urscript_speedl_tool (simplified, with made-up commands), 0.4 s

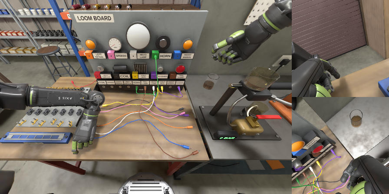R 236 183 372, -81 58 8, 55 71 45, 11, tips 18 28 106, 17 65 108, 6 44 74, -10 40 66, -21 39 60. L -298 504 178, -34 92 -18, -3 18 98, 45, tips 15 -6 121, 15 -89 122, 6 -43 75, -10 -40 66, -22 -39 60. Base. Head 0 47. Camera 531, 0 73 68, 100 0 0

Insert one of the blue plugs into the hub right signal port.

right: speedl(in_tool([-0.001, -0.001, 0.000, 0.00, 0.00, 0.00]), a=5)
right: rq_move(225)
right: set_thumb([0.000, 0.000, 0.000])
right: set_index([0.000, 0.000, 0.000])
right: set_middle([0.000, 0.000, 0.000])
right: set_ring([0.000, 0.000, 0.000])
right: set_little([0.000, 0.000, 0.000])
left: speedl(in_tool([-0.006, 0.019, 0.016, 0.00, 0.00, 0.00]), a=5)
left: rq_move(135)
left: set_thumb([0.001, 0.000, 0.001])
left: set_index([0.000, 0.000, 0.000])
left: set_middle([0.000, 0.000, 0.000])
left: set_ring([0.000, 0.000, 0.000])
left: set_little([0.000, 0.000, 0.000])
set_base([0.000, 0.000, 0.000])
set_head([0.00, 0.00])
